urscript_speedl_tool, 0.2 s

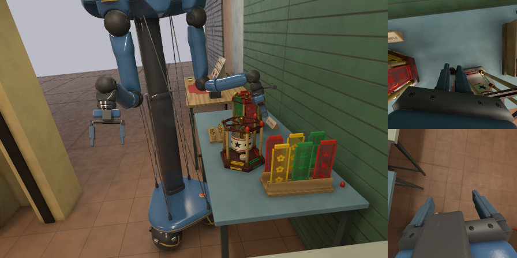R -358 359 713, -1 85 -52, -92 -22 -34, 94. L 359 474 1137, 30 95 -10, -26 -2 -97, 17. Base. Camera 1447, -4 42 91, 100 9 0

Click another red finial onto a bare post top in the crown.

speedl(in_tool([0.000, 0.000, 0.000, 0.00, 0.00, 0.00]), a=5) # right
rq_move(0) # right
speedl(in_tool([-0.123, 0.049, -0.127, 0.00, 0.01, 0.11]), a=5) # left
rq_move(254) # left
set_base([0.000, 0.000, 0.00])
